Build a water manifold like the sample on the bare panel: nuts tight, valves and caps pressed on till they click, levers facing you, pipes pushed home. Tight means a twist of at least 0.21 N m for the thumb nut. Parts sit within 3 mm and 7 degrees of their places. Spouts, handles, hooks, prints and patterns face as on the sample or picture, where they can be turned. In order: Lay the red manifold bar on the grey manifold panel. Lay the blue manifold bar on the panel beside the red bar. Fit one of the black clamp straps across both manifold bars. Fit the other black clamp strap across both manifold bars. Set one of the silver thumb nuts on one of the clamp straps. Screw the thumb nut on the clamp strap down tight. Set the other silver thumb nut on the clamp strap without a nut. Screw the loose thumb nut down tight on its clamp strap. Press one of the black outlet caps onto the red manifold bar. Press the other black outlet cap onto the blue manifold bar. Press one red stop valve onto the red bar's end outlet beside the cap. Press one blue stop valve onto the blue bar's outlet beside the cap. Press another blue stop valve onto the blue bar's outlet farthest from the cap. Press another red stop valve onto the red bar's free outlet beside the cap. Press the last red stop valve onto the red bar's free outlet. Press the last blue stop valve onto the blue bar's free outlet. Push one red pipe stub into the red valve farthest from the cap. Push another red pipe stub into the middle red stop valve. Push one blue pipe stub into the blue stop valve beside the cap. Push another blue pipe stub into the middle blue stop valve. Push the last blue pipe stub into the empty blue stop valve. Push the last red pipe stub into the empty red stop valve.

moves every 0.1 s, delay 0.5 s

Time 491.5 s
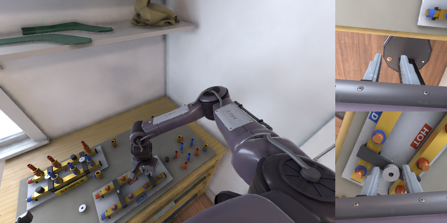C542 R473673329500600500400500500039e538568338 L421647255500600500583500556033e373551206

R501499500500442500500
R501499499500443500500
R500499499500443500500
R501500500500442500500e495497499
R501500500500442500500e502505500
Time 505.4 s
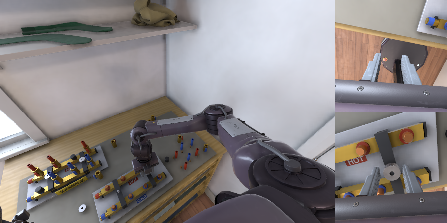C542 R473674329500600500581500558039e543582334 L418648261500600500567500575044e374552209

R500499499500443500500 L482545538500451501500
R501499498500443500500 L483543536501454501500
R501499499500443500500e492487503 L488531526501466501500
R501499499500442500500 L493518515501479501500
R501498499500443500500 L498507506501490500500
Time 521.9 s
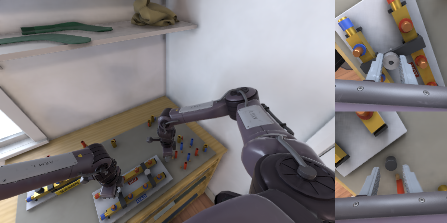C542 R498677353500600500494500600040e559569336 L441673308500600500520500598027e406554264

Re498502500 L500501500500558500500e500504500
L500501500500559500500e501503501
L500501500500559500500e502502502
L500501500500558500500e503501502
L500501500500558500500e503500503
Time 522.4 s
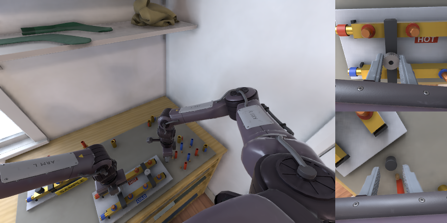C542 R498677353500600500494500600040e559569336 L441673308500600500597500526027e407554264

L500501500500559500500e502502502
L500501500500559500500e500504501
L500501500500558500500e500504501
L500501500500558500500e503499503
L500501500500559500500
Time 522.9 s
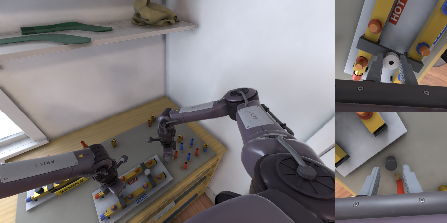C542 R498677353500600500494500600040e559569335 L441673308500600500566500425027e407553264

L500501500500559500500
L500501500500554500500e523481512
L500501500500534500500
L500501500500512500500e511494505
hold
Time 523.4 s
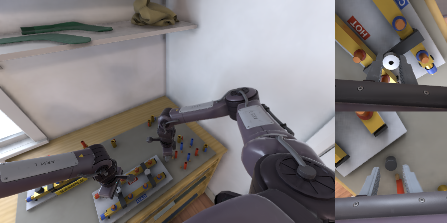C542 R498677353500600500494500600040e559569336 L442673308500600500462500407027e409552265

hold
L500501500500500500512
hold
hold
hold
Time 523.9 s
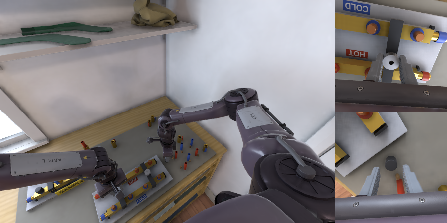C542 R498677353500600500494500600040e559569335 L441673308500600500421500439027e415545268

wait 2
L500499498500496500500
L500498497500476500500
L499499497500454500500
L499500498500444500500
L500499499501442500500e480527490
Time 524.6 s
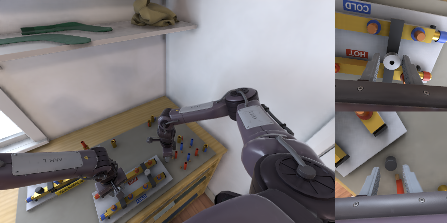C542 R498677352500600500494500600040e559569335 L442674308500600500421500439039e415545268

L500499499501442500500
L499499498500442500500
L500499498500443500500
L501499499500443500500
L500499499500442500500
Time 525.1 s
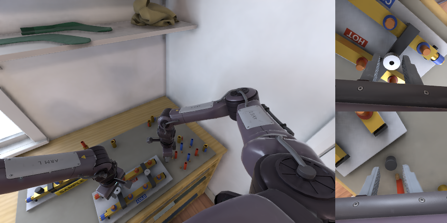C542 R498677352500600500494500600040e559569335 L442674308500600500479500402039e407553264

L499500499500442500500
L500500498500443500500
L500499498500443500500
L500499499501442500500e500513497
L500500499500442501500
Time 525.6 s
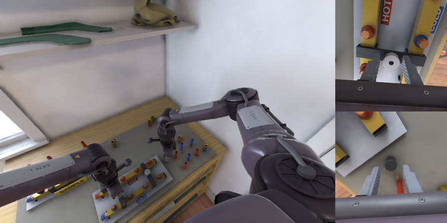C542 R498677352500600500494500600040e559569335 L441674308500600500585500447039e401565259

L501499499500443500500
L500499499501442500500
L499500498500442500500
L499500498500442500500e502510497
L500499499500443500500e502500502
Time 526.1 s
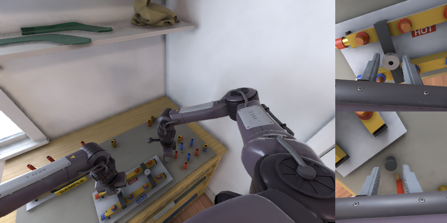C542 R498677352500600500494500600040e559569335 L442673308500600500591500542039e400573255

L501499499500443500500e502498503
L501499499500442500500e502499502
L500500498500442500500e501500501
L500500498500442500500e501502500
L499499498500442500500e501500501
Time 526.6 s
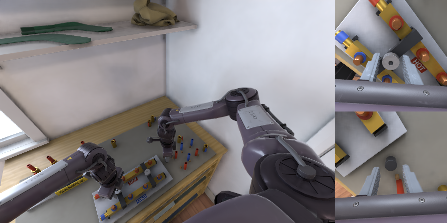C542 R498677352500600500494500600040e559569335 L441674308500600500502500600039e400579252

L499499499500442500500e501501500
L500499499500442500500e502501501
L501500498500442500500
L500499499501447500461e502509497
L499499498500467500500
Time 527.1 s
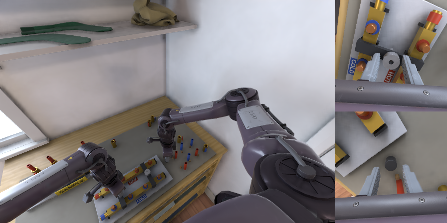C542 R498677352500600500494500600040e559569335 L442673308500600500407500536039e400579252

L500499499500489500500
hold
hold
hold
L501500499501504500500
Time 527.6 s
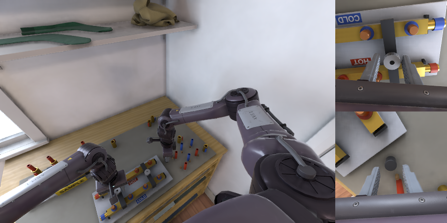C542 R498678352500600500494500600040e559569335 L441674308500600500415500448039e400582251

L501500499501525500500
L501500499500547500500
L501500499500556500500e500485508
L500500499500558500500
L500500499500558500500
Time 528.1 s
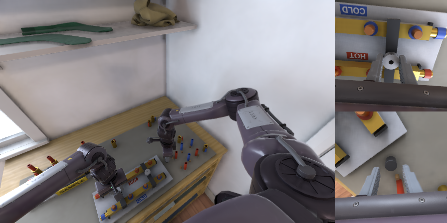C542 R498678352500600500494500600040e559569335 L442674308500600500413500450026e400582251

L500500499500558500500e503484509
L500500499500558500500
L500500499500558500500
L500500499500558500500e506483510
L500500499500558500500
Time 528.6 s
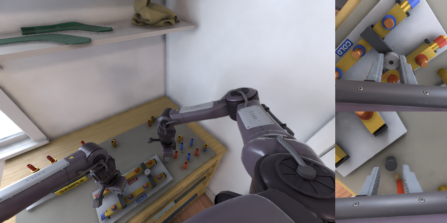C542 R498677352500600500494500600040e559569335 L442673308500600500415500553025e400575254

L500500500500558500500
L500500500500558500500e510483511
L500500500500557501500
L500500500500557501500
L500500500500558500500
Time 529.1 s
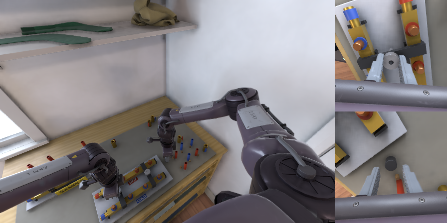C542 R498677352500600500494500600040e559569335 L442673308500600500499500600025e401565259

L500500500500558500500e509490507
Re498500500 L500500500500558501500e505497503
L500500500500558500500e503501502
L500500500500558500500e503501502
Re498502500 L500500500500558500500e502501501
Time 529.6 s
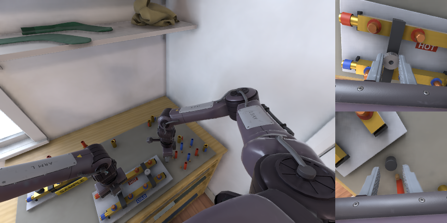C542 R498677353500600500494500600040e559569335 L442674308500600500589500546025e406555263

L500500500500557500500e502501502
L500500500500558500500e503501502
Re498500500 L500500500500558500500e501503500
L501500500500558500500e501504501
L501500500500558500500
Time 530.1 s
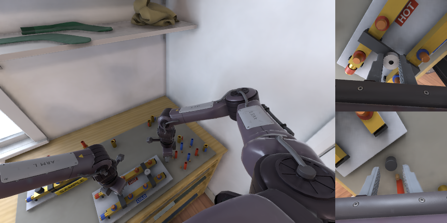C542 R498677352500600500494500600040e559569335 L441674308500600500581500441025e407554264

L501500500500558500500
L501500500500558500500
L501500500500554500500e518483509
L500500499500533500500
L500500499500511500500
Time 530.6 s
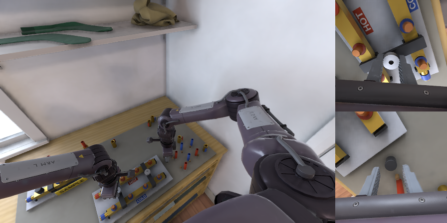C542 R498677352500600500494500600040e560570335 L442673308500600500483500401025e408552265

hold
hold
L500500499500500500514
hold
hold
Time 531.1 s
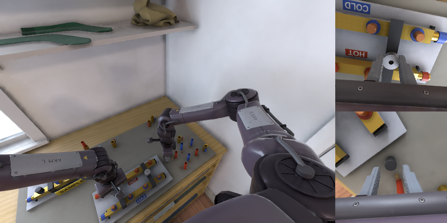C542 R498678352500600500494500600040e559570335 L441674308500600500421500439025e414546267

hold
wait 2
L500499498500495500500
L500499498500475500500
L500499499500454500500
L499499499501444500500
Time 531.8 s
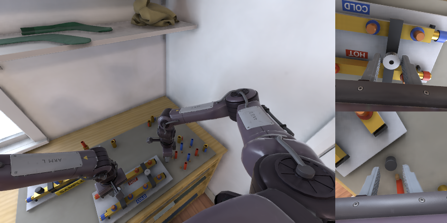C542 R498677352500600500494500600040e559570335 L441674308500600500421500439039e414546267

L500500498501442500500e482525489
L500500498500442500500
L499499499500442500500
L500499499500443500500
L500500498500443500500
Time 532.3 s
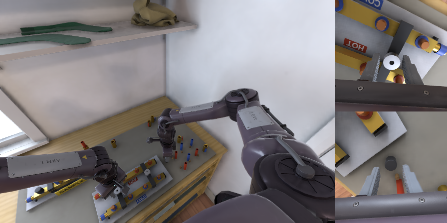C542 R498677352500600500494500600040e559570335 L442674308500600500458500409039e409551265

L500499499500442500500
L500499499501442500500
L500500499501443500500
L500500498500442500500
L500499498500442500500e501513497
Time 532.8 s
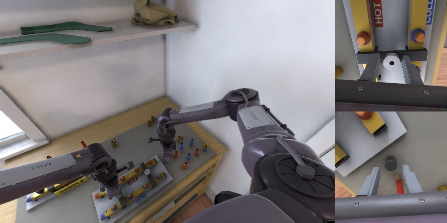C542 R498677352500600500494500600040e560570335 L442674308500600500562500422039e402563260

L500499499500442500500
L500499499500442500500
L500500498500443500500
L500500499500443500500
L500500499500442500500e502509498
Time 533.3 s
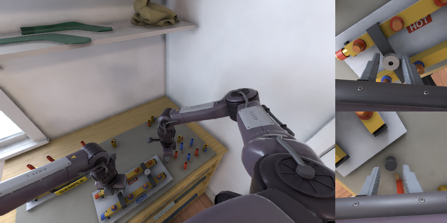C542 R498677352500600500494500600040e560570335 L442674308500600500598500522039e400572255

L500499498500442500500e501498502
L500499499500442500500
R500499499 L500499499500443500500e502501501
L500500498500442500500e501498502
L500499499500442500500e502500502
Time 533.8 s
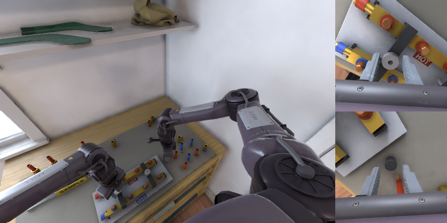C542 R498677352500600500494500600040e560570335 L442674308500600500524500597039e400580252

L500500498500442500500e502500502
L500499499500442500500e502500502
L500499499500442500500e501498502
L500499498500442500500
L500499498500446500460
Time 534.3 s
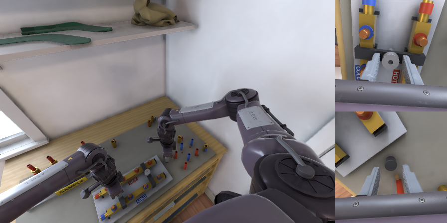C542 R498677352500600500494500600040e559570335 L442674308500600500424500565039e400580252

L499500498500467500500
L499499499500489500500
L500499499
hold
hold
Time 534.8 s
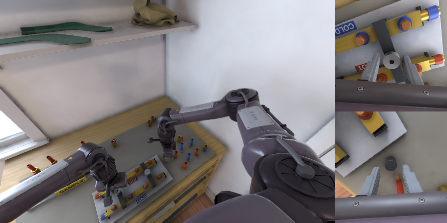C542 R498677352500600500494500600040e559570335 L442674308500600500408500461039e400582251

L501500498501505500500
L501500498501525500500e500493504
L501500498500547500500
L501500498500556500500
L501500498500558500500e501483509
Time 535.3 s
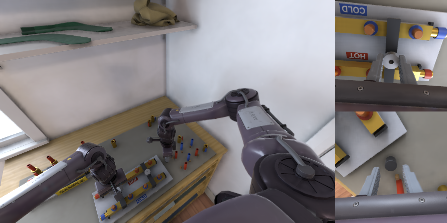C542 R498677352500600500494500600040e560570335 L441674308500600500417500444026e400583251

L500500498500558500500
L500500498500558500500
L500500498500558500500
L500500499500558500500e505482510
L499500499500558500500
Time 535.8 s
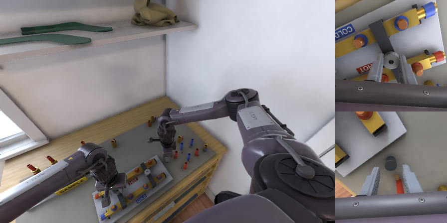C542 R498677352500600500494500600040e560570335 L442674308500600500403500522025e400576254

L499500499500557500500
L499500499500557500500
L499500500500558500500e510481511
L499500500500558500500
L499500500500558500500
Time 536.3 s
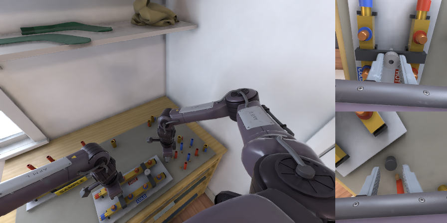C542 R498677352500600500494500600040e559570335 L442674308500600500466500594025e401567258

L499500500500558501500
Re498502500 L499500501500558501500e509491506
L499500501500557500500e505497504
Re496498501 L500500501500557500500e501501501
Re496498501 L500500501500558500500e500504500
